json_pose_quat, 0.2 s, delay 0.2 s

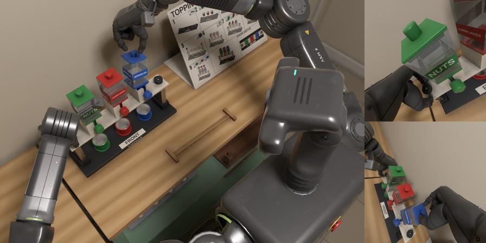R 559 27 329, 0 0 -100, 80 60 0, 15, tips 15 26 124, 15 69 126, 6 43 74, -10 41 66, -22 39 60. L 549 283 149, 0 0 -100, -100 -3 0, 42, tips 15 -18 124, 24 -75 126, 6 -75 125, -10 -40 66, -21 -39 60. Base. Camera -15 331 905, 43 -36 -83, -65 -76 -1
{"right": {"position": [0.559, 0.027, 0.329], "rotation": [0.002, -0.445, -0.896, 0.001], "gripper": 0.015, "thumb": [0.015, 0.026, 0.124], "index": [0.015, 0.069, 0.126], "middle": [0.006, 0.043, 0.074], "ring": [-0.010, 0.041, 0.066], "little": [-0.022, 0.039, 0.060]}, "left": {"position": [0.549, 0.283, 0.149], "rotation": [0.003, 0.717, -0.697, 0.000], "gripper": 0.042, "thumb": [0.015, -0.018, 0.124], "index": [0.024, -0.075, 0.126], "middle": [0.006, -0.075, 0.125], "ring": [-0.010, -0.040, 0.066], "little": [-0.021, -0.039, 0.060]}, "base": [0.000, 0.000, 0.000]}

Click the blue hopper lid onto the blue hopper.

{"right": {"gripper": 0.089, "thumb": [0.015, -0.011, 0.123], "index": [0.020, 0.100, 0.125], "middle": [0.006, 0.103, 0.125]}, "left": {"index": [0.024, -0.076, 0.126], "ring": [-0.010, -0.041, 0.066]}}
